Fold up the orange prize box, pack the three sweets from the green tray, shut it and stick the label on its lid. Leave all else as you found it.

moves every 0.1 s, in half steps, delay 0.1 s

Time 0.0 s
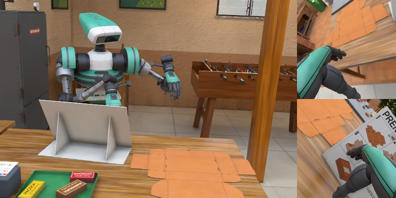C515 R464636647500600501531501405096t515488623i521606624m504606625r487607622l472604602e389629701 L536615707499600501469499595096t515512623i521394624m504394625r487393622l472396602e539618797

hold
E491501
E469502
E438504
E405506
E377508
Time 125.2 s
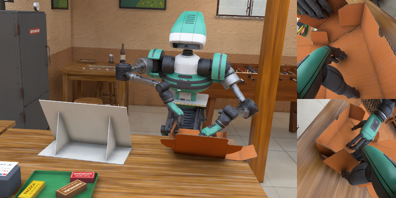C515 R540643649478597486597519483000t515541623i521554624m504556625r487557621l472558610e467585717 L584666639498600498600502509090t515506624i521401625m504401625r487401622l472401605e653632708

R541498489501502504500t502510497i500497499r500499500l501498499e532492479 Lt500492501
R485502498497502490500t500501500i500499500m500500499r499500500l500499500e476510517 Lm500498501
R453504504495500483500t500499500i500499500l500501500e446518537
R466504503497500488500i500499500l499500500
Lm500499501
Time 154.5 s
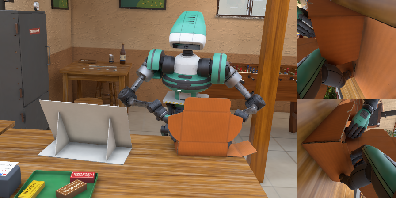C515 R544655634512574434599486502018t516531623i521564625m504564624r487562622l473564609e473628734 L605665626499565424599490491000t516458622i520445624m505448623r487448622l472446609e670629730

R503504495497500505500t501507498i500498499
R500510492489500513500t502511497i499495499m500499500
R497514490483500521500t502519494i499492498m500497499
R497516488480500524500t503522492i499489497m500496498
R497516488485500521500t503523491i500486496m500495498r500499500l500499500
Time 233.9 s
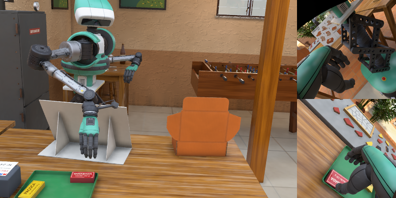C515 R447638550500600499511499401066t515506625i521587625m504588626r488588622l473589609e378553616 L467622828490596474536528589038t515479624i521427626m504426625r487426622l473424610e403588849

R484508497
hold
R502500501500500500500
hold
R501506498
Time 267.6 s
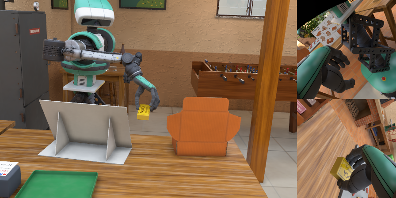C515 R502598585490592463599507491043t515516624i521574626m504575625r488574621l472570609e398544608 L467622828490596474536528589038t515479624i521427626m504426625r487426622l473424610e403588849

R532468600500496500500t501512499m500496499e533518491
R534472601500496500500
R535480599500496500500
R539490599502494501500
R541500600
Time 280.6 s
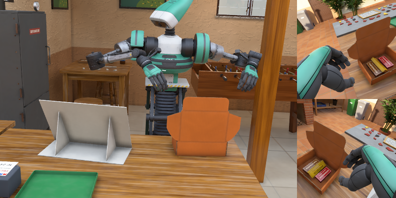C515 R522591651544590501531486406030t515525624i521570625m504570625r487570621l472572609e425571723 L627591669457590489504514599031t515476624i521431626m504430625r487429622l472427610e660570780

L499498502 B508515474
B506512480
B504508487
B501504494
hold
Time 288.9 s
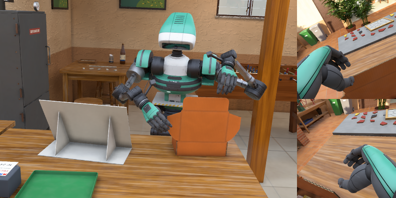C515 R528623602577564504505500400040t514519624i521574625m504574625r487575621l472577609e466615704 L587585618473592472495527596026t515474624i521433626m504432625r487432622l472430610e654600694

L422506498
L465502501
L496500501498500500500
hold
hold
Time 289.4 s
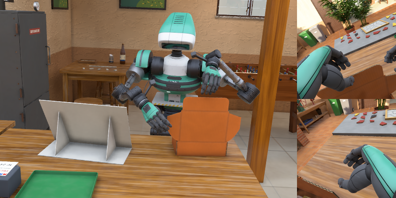C515 R528623602577564504505500400040t514519624i521574625m504574625r487575621l472577609e466615704 L570587618474592472495528596026t515474624i521433626m504432625r487432622l472430610e643602684

hold
R498500500
R496500501
hold
hold
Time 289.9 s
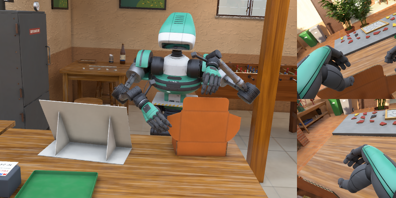C515 R527623602577564504505500400040t514519624i521574625m504574625r487575621l472577609e466615704 L571587618474592472495528596026t515474624i521433626m504432625r487432622l472430610e643602684

R502500502 L500502502i500501500m500501500r500501500l500501500
R513500503 L500520502t500498500i500502500r500503500l500502500
R524498507 L502538502t501492498i500505499m500502499r500505500l500505500
R517498505 L502544502t500495500i500504500m500505500
R506498501 L503540504t500496499i500502499m500502499r500505500l500506500
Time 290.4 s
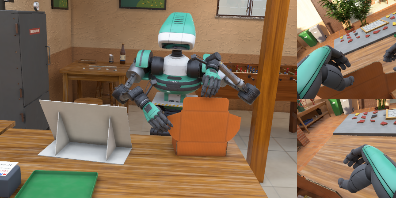C515 R530623603577564504505500400040t514519624i521574625m504574625r487575621l472577609e467615704 L571591618474592472495528596023t515472624i521435625m504434625r487435622l472432610e644604686

L500532502t500492498i500505499m500503499r500504500
L500522500t500499500i500503500m500503500
L498510500t500499501
Lm500503501
Lt500495499i500503499m500501500
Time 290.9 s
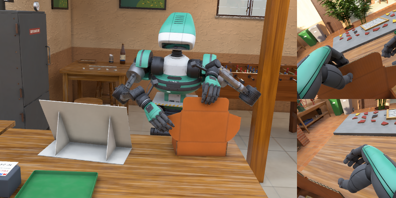C515 R531623603577564504505500400040t514519624i521574625m504574625r487575621l472577609e467615704 L571599618474592471495528596012t515466623i521440625m504439625r487440622l472438610e647607690

Lt500499500i500501500m500502500r500502500l500502500
Lt500499500m500501500
Lt500493498i500503499m500502499r500502500
Lt500500501i500500501m501500500
Lt500494498i500503499m500502499
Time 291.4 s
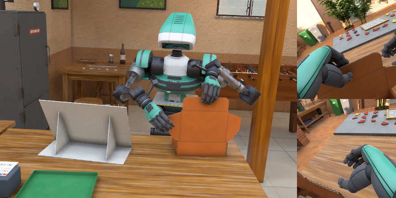C515 R531623603577564504505500400040t514519624i521574625m504574625r487575621l472577609e467615704 L571599618474592472495528596004t515461623i521443625m504441625r487442622l472440610e647607689

Lt501488496i499507498m500504499r500504500l500504500
Lt502481492i499511496m500507498r500505500l500505500
Li499510496
R499500504 Li499511496r501504499
R496500521 Lr501504498l501503499
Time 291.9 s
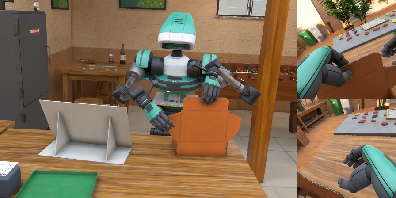C515 R531623603577564504505500400040t514519624i521574625m504574625r487575621l472577609e467615704 L571599618474592472495528596000t515458622i521444625m504445624r487446622l472444610e647607689

R492500540
R497500552 Li500511496
R505498554500498500500 Lt502484493r500502499
R517498550t501499501
R527500541t501496501i500502500m500503500r500503500l500503500
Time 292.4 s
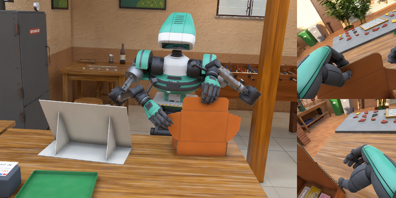C515 R530623614576564504505499400038t514521624i521574625m504574625r487575621l472577609e460620710 L571599618474592472496528596000t515458623i521445625m504446624r488446622l472445609e647607690

R538500533t502494501e494508509
R544500524t502493500i500502500l500502500
R546500513t503493500
R544500505t502499500i500498500m500497500r500498500l500498500
R543500501t502505500m500499500
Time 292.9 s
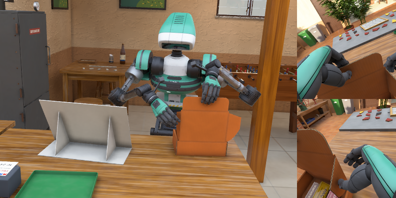C515 R540623621576564504506500400045t514517624i521576625m504577625r487577621l472579609e460623712 L571599618474592472496528596000t515458623i521445625m504445624r488446622l472445610e647607690

R539500500t502512499i500495499m500498500r500495500l500495500
R535500499t502518497i500492499m500497499
R530500496t502517496i500492498m500496499r500495500l500495500
R523498495t502511497i500495499
R519498492t502503500i500499500m500498500r500497500l500497500
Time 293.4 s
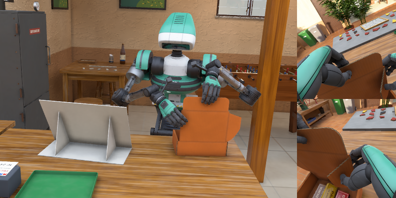C515 R549623621576564505506500400024t514531622i521567624m504572624r487571621l472573609e465623710 L571599618474592472495528596000t515458622i521445625m504445624r487446622l472445609e647607690

R515498493t502499501r500496500l500496500
R511498494
R509500496t502502500i500499500m500499500r500497500l500497500
R509500496t502504499i500498500m500498500
R507500496t502506499i500498500m500498500r500499500
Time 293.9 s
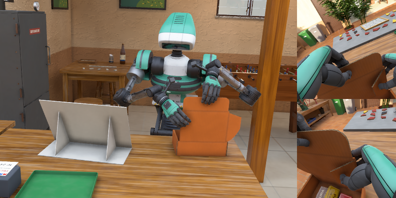C515 R552623619576564504506500400023t514530623i521567624m504571624r487566621l472568609e468622708 L571599618474592472495528596000t515458622i521445625m504445624r487446622l472445609e647607690

R505500497t502507499i500497500m500498500r500499500l500499500
R504500499t502507499i500497500m500498500r500499500
R502498502t501508498i500496499m500497500r500498500l500498500
Rt501508498i500496499m500497500r500498500l501497500
Rt502509498i500496499m500496500r500497500
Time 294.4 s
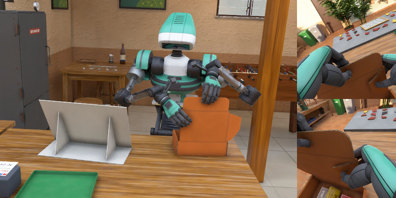C515 R554623619576564504506500400013t515536622i521562624m504567624r487565621l472567609e469622707 L571599618474592472495528596000t515458622i521445625m504445624r487446622l472445609e647607690

Rt502509497i500496499m500497499l500498500
Rt502509497i500496499m500497499r500498500l500498500
Rt501507498r500498500l500498500
Rt501500501i500499501m500500501 Lt502484494m500505498l501501500
Ri500499500r500498500l500498500
R496500501t501501500l500499500
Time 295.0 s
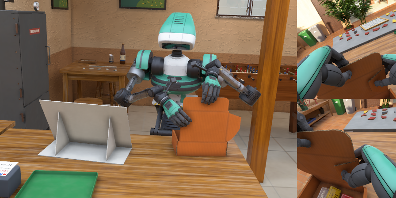C515 R553623619576564504506500400007t515540622i521560624m504563624r487561621l473563609e469622707 L571599618474592472495528596000t515458622i521445625m504446624r488446622l472445609e647607689

R494500501t501504499i500497499m500498500r500498500l500498500
R490500502i500497500
R488500501t500504499m500499500r500499500
R486500501t500501500i500499500m500501500l500501500
R484500503t500499500l500501500
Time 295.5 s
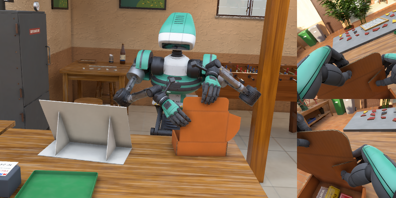C515 R552623619576564504506500400007t516539622i521561625m504562624r487560622l472561609e468622708 L571599618474592472495528596000t515458623i521445625m504446624r488446622l472445610e647607689

R480500504t500499500i500500499m500502500r500501500l500502500
R478498505t500501500i500498499m500501500r500499499l500499500
R475498505t500502499i500499499r500499499l500501500
R466500503t500500499i500500499m500502500r500500499l500503500
R447500499t500490499i500507499m500509500r500510499l500511500
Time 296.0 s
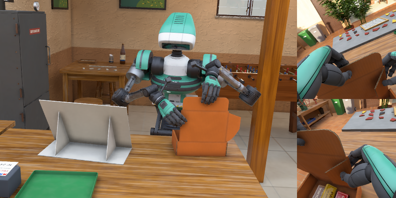C515 R547623620576564504506500400013t515536623i521563625m504564625r487562622l472561609e465623710 L571599618474592472495528596000t516458623i521445625m504446624r488446622l472445610e647607689

R431498494t500484501i499510500m500511500l500512500
R452498496t500487501i499510500m500507500r501509500
R483500497t500493501i500504501m500501500
R500500500t500498501i500499501
hold
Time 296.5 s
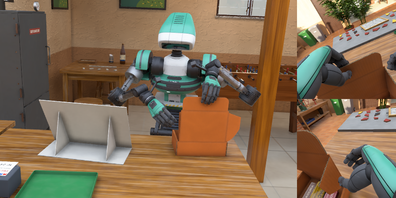C515 R535623619577564504506500400037t515522624i520574625m504574625r488572621l472574609e459622712 L571599618474592472495528596000t516458623i521445625m504446624r488446622l472445610e647607689

Lt501484493l499502499
Rm500500501
hold
R502498502
hold
hold
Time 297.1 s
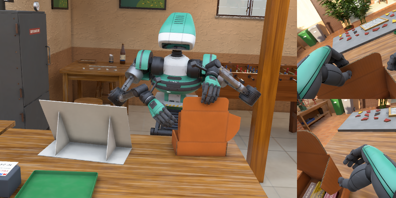C515 R535623619577564504506500400036t515521624i521572626m504573626r488572621l472574609e459622712 L571599618474592472495528596000t515458623i521445625m504446624r488446622l471445609e647607689

R500500500 Ll501502500
hold
Lt500492497i500505498m500502499r500501500l501501500
L500500502t499500500i500501500m500501500r500501500l500500499
L500500502498498500500t500501500i500499500m500499500r500499500l499498500
L500500502t500501500i500498500m500498500r500498500
L501500504i500500499m500499500r500499500l500499500
L501500504498498500500i500499500m500499500r500499500
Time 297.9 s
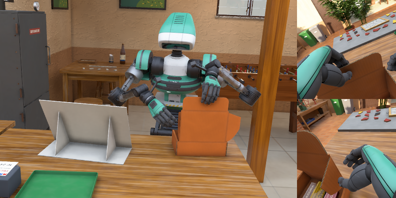C515 R535623619576564504506500400036t515521624i521572626m504573626r488572621l472574609e460622712 L571599618474592471495529596002t515460623i521443625m504444625r487445622l471444610e647607690

R495476503497500507500 L508480500t500506500i500495500m500495500r500494500l500494499
R486436509492502520500 L522444495502500502500t500509500i500493500m500494500r500491500l500492500e502474489
R480408512488502531500t500503500i500498500m500499500r500498500l500498500 L549436488506502507500i500495500l501493500
R481402514487502535500t500508499i500495499m500497499e480430472 L582466481509504512500t500508501i500495501m500494501r500493500l500492500
R496408511485502534500t500503500i500498500m500499500e490432470 L603496472513504516500t500506501i500496501m500494501r500495500l500493500
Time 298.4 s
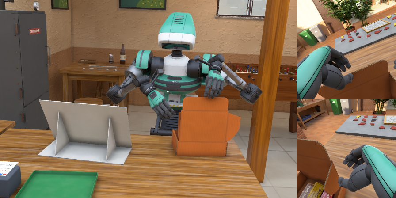C515 R532612620567574500505495400035t515522624i521572626m504573626r488572621l472574609e457616709 L576590617471592472494528596015t515468623i521437625m503439625r487437622l472436609e649603689

R522418506484502532500t500499500m500498500 L610506469513502516500t500506501i500494500m500493500r500494500l500493500
R545430501482504530500t500499500m499500500r500497500l500497500 L608510469513502516500t500505501
R567440496479506529500t500505499i500497499m500498499 L608512469513504516500t499506500i500494500m501495500r500495500l500495500
R584452493479504525500t500502500i500498500m500498500r500499500l500498500 L601528473512504520500i500497500l500497500
R596462492480504523500t500504499i500497499r500499500 L590552479512504526500t499505500i500496500m500495500r500496500l500496500
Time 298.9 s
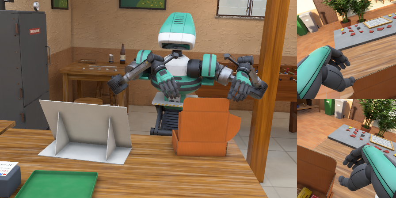C515 R539591621542589484505481402029t515526624i521569625m504570625r488568621l472571609e461599699 L604590610457589484494515599031t516476625i521430625m504430625r487429622l472428609e661599703

R602474497485504517500t501510498i500494499m500497500 L567578488511502532500t500503500m500497500l500497500
R603488503492502510500t500499500i501500500m500499500 L542598495509502535500e496562538
R603502505t500496501m500499500 L526610499507502533500
R603510505498500500500e569468488 L520612500505502534500
R579508506e545462492 L515586501505500525500
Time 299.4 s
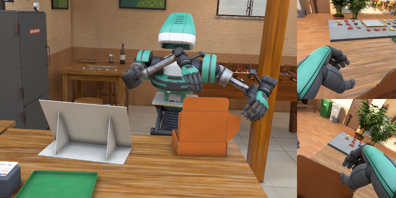C515 R565586620529592474506471404022t515530624i521566625m504567625r488568621l472570609e482590691 L620611608432573492494505600040t515481624i521426625m504426625r487425622l472423609e662611713

R536502505e518478496 L507540503502500512500
hold
hold
hold
L500500500
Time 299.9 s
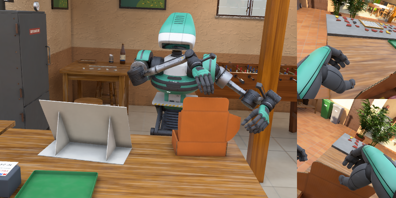C515 R576587621529592473506470405026t515527624i521567625m504567625r488568621l472570609e488584690 L621622608424564493494503600040t515481624i521426625m504426625r487425622l472423609e659619716

R502504500t500502500i500498500m500497500r500498500l500497500 L498500500
R500518498t500503500i499499500m500499500e494496499 L486500501502500502500
R499536494502500500500t500509498i499496499m500498499r500495500l500495500e488496501 L474498501504502501500
R496542493t500503500i500497500m500496500e490502500 L480498500
R497540495502502500500t500502500i500499500m500499500r500496500l500496500
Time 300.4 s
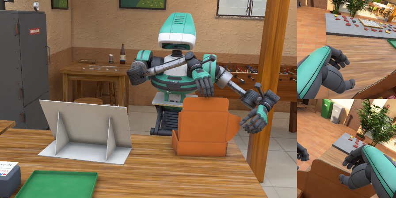C515 R576591620529592474506471405021t515530624i521565625m504566625r488565621l472567609e487584690 L619622608423564495494501600040t515481624i521426625m504426625r487425622l472423609e659619715

R500532498t501507498i500497499m500497499r500497500l500497500
R502520500t500501500i500497500m500497500
R500508500t500501501m500496501
Rt499498502
Rt500501500m500499500
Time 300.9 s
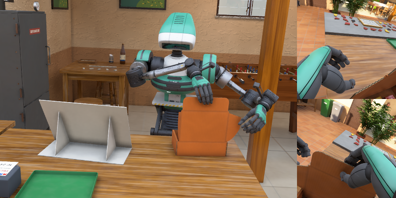C515 R576599619529592474505472404012t516534623i521561625m504561625r488560621l472563609e486587690 L618622608423564495495501600040t515481624i521426625m504426625r487425622l472423609e658619715

Rt501509497i500495499m500497499r500497500l500497500
R500500502t500503500i500497501m500497500
Rt499499501i500499501m500500501
Rt500504499i500499499m500498499
Rt499499501i500499500m500499500
hold
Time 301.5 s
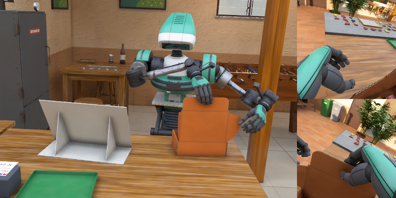C515 R576599619529592474505472404003t516539623i521557625m504557625r488557621l472560609e486587690 L618622608423564495495501600040t515481624i521426625m504426625r487425622l472423609e658619715

Rt499496501i500497500m500496500r500496500l501494500
Rt500498500i500495500m500495500
Ri500495500m500495500r500496500l501494500
Ri500495500m500497500r500496500
Rt501509498i500497499m500499499l500499500 L500500508
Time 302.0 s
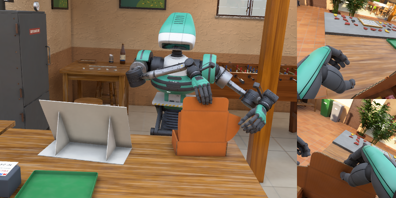C515 R576599619529592474505472404002t515535624i521553626m504552626r488553621l473553609e486587690 L618622608423564495495501600040t515481624i521426625m504426625r487425622l472423609e658619715

Rt502518494i499494496m500497497r500496500l500497500 L501500522
Rt503524491i499491495m500495497 L500500539
Rt502522491i499490495r500497498l501498499 L494498548500498500500
R498498500500500500500r500496498l501497499 L486498550
L475498544
